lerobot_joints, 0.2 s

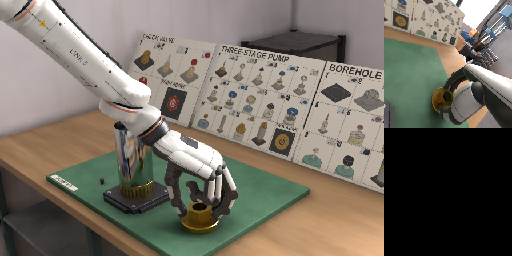R joints -2 11 127 -71 37 91, 576 -70 59, 0 0 -100, 67 -74 0, 51, tips 21 30 176, 34 103 178, 9 103 178, -14 57 94, -30 56 84. Torso joints 484. Base. Camera -61 -712 594, 65 67 -36, 71 -71 -4
{"j1.pos": -2.2, "j2.pos": 10.5, "j3.pos": 127.0, "j4.pos": -71.1, "j5.pos": 36.9, "j6.pos": 91.5, "grip.pos": 38, "thumb_x.pos": 21.2, "thumb_y.pos": 30.2, "thumb_z.pos": 176.3, "index_x.pos": 33.6, "index_y.pos": 102.8, "index_z.pos": 177.9, "middle_x.pos": 9.1, "middle_y.pos": 102.5, "middle_z.pos": 177.7, "ring_x.pos": -14.0, "ring_y.pos": 57.3, "ring_z.pos": 93.8, "little_x.pos": -29.9, "little_y.pos": 55.7, "little_z.pos": 84.4, "t1.pos": 484.4, "forward.pos": 0.0, "left.pos": 0.0, "turn_left.pos": 0.0}

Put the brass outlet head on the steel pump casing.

{"j1.pos": -2.2, "j2.pos": 10.5, "j3.pos": 127.0, "j4.pos": -71.1, "j5.pos": 36.9, "j6.pos": 91.5, "grip.pos": 22, "thumb_x.pos": 22.2, "thumb_y.pos": 37.8, "thumb_z.pos": 175.4, "index_x.pos": 33.6, "index_y.pos": 97.8, "index_z.pos": 177.9, "middle_x.pos": 9.2, "middle_y.pos": 97.3, "middle_z.pos": 177.1, "ring_x.pos": -14.0, "ring_y.pos": 57.3, "ring_z.pos": 92.8, "little_x.pos": -29.9, "little_y.pos": 55.7, "little_z.pos": 83.4, "t1.pos": 484.4, "forward.pos": 0.1, "left.pos": 0.0, "turn_left.pos": 0.0}
